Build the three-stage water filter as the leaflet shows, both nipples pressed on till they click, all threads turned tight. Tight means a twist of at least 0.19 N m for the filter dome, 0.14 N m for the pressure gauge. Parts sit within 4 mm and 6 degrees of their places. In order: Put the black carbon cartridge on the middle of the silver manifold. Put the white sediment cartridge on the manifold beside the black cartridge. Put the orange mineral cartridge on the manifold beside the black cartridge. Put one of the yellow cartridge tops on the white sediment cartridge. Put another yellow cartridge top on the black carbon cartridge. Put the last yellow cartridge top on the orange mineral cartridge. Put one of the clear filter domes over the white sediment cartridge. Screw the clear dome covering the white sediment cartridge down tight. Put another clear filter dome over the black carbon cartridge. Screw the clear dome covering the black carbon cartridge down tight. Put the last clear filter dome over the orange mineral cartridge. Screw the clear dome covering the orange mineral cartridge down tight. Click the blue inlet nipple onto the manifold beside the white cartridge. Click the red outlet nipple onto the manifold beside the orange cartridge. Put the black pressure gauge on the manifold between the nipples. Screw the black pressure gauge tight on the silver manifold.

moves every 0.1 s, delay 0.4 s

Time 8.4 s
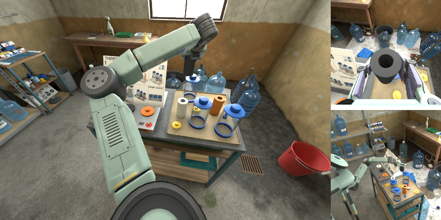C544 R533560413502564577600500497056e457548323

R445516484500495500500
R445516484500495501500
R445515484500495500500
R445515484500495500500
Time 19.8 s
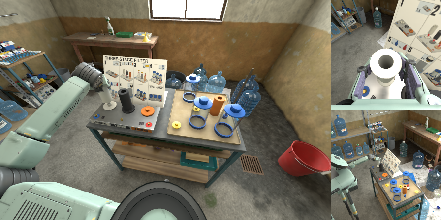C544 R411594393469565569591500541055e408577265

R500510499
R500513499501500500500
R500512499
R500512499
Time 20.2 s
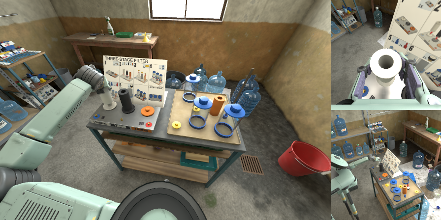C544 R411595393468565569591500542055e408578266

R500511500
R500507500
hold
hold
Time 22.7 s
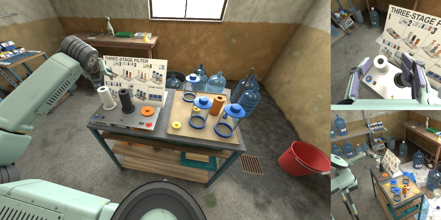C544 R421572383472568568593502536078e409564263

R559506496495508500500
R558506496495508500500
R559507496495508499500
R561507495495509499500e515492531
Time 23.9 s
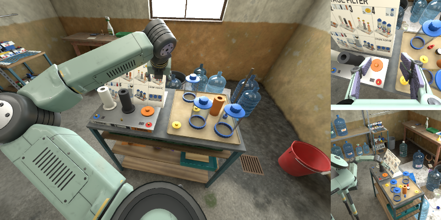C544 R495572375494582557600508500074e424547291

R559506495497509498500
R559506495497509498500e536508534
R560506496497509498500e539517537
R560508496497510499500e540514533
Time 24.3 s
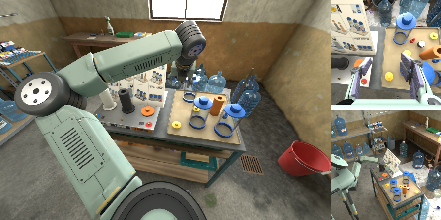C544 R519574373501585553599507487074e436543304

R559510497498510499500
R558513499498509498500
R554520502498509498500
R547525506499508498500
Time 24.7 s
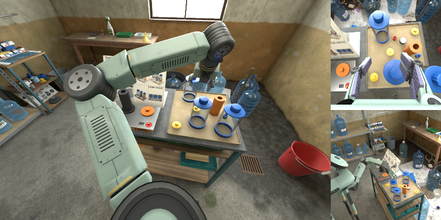C544 R543577371509587548597504475074e451545318

R533526508500506498500
R518522509
R506514506500502499500
hold
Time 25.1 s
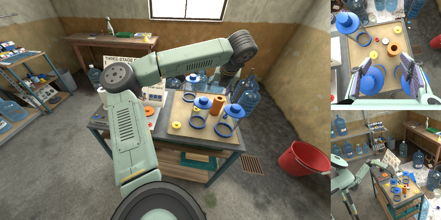C544 R566584371516589543592502462074e468548327

hold
hold
R501509505
R504519509500499500500
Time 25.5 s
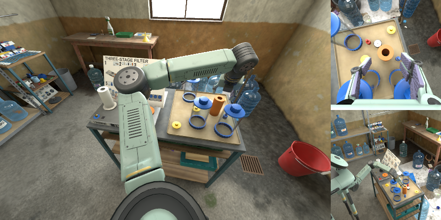C544 R574591374520588542591500458074e474552331

R505527513
R506528514
R505526513
R504521509
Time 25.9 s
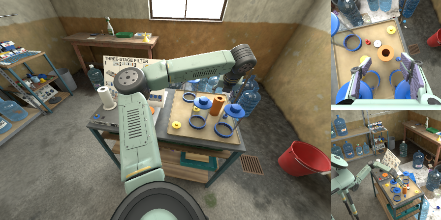C544 R574593375520588543591500458074e474553331

R503516507
R503513506
R502508504
hold
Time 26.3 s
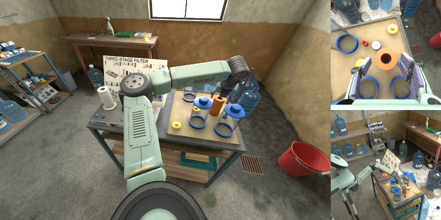C544 R576604380519588543591500459074e476558333

hold
R500499499500500500480
hold
R500500500
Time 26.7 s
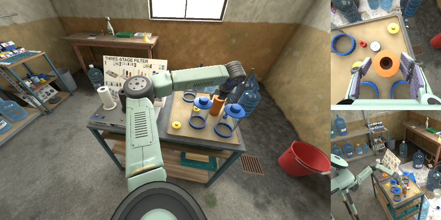C544 R577609382519588543591500459074e478561334

hold
hold
R499500500500500500493
hold
hold
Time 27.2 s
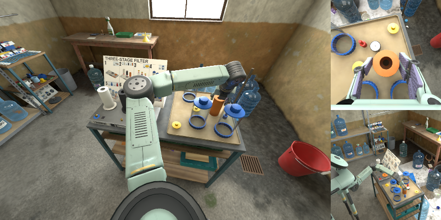C544 R577609382519588543591500459062e478561334

hold
hold
R498487501500499500500
R493474502500498500500
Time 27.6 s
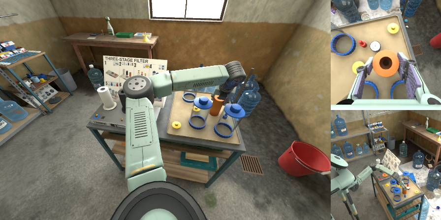C544 R577609382520588543591500458057e477561334

R481463505500496500500
R467464508499494500500e481487492
R455473512499493500500
R448484512499492500500
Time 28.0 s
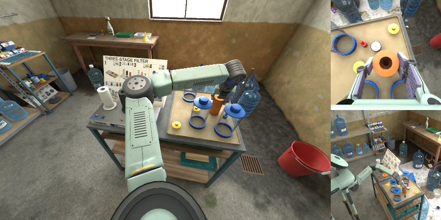C544 R576606382519588543591500459057e477561334

R445492512500492501500
R445495510500493501500
R445497508500493500500
R444497506500492500500
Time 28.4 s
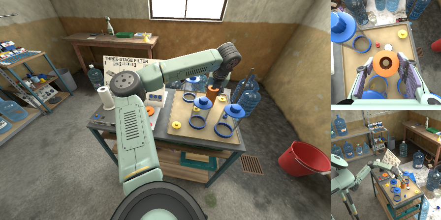C544 R565594385517589543594499466057e470555331

R443497503499492500500
R443497500499492501500
R444497497500492501500
R443496494500492501500e467505473
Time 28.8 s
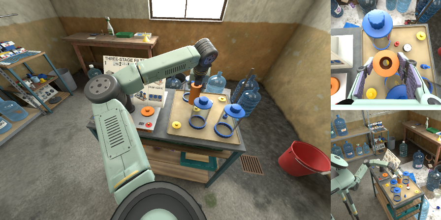C544 R539592390511589545597499477057e455555324

R444496491500493500500e468506471
R444497489500492500500
R446496487500492500500
R445497484500492501500
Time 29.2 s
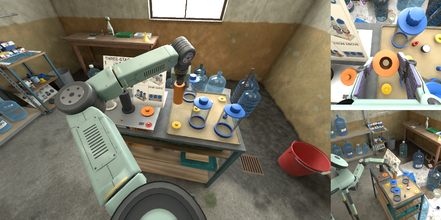C544 R519591390506589545599500487057e441555314

R447498483500493500500
R450500483501493500500
R461504487500495500500
R474507491500497501500
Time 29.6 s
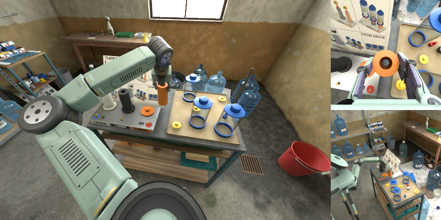C544 R493589385501589546600499499057e428557302

R487506496500498501500
hold
hold
R500499500
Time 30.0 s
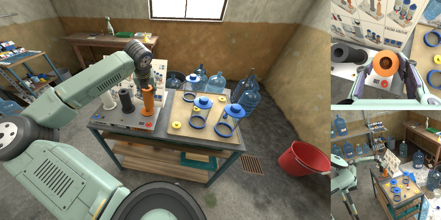C544 R475590379497588547600499507057e418560288

R500500500
R500504499
R500510499
R500512499
R500512500
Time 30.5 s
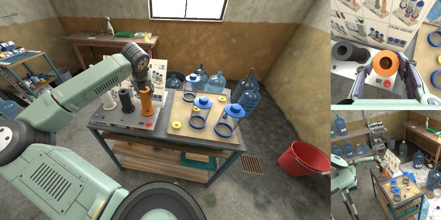C544 R473591378496588547600500508057e417560285

R500511500
R500511500
hold
hold
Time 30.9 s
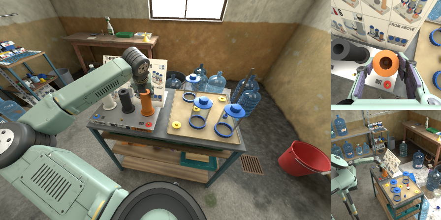C544 R473595378496588547600500508057e416562285

hold
R500500500500500500527
hold
hold
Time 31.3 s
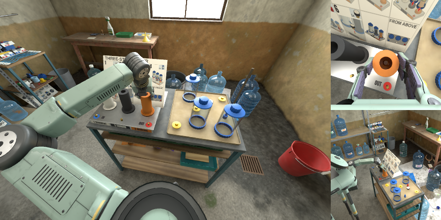C544 R473598378496588547600500508057e416564284

hold
hold
hold
hold
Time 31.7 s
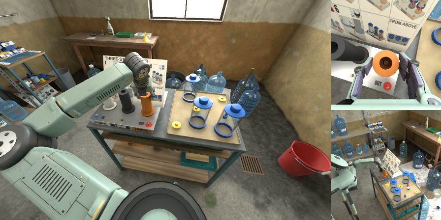C544 R473598378496588547600500508064e416564285

hold
R502488494
R507476486499501500500
R519471477498502500500
R531475471497503500500e504486504
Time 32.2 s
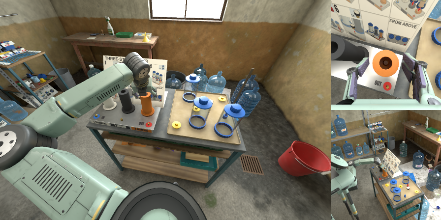C544 R473598378496588547600500508084e416564284

R542489469497504500500e507489510
R547503471497505500460
R550514473496505500460
R548520476496504500460
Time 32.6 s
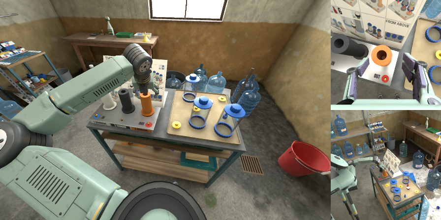C544 R478590372497589546600500506084e416560284

R547528478497504499462
R542534482497504499500
R535541486497504499500
R525543491498503499500
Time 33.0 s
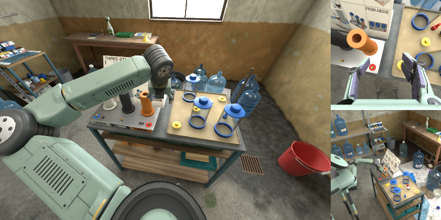C544 R494590361499590543600501501080e420556289

R515538495
R507527499499501500500
R502515501
hold
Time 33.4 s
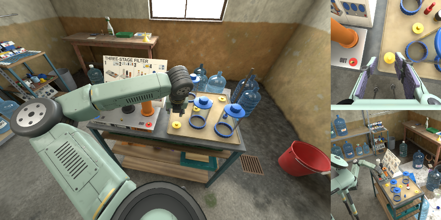C544 R512606353502592538600500495043e426557299

hold
hold
hold
R500512504
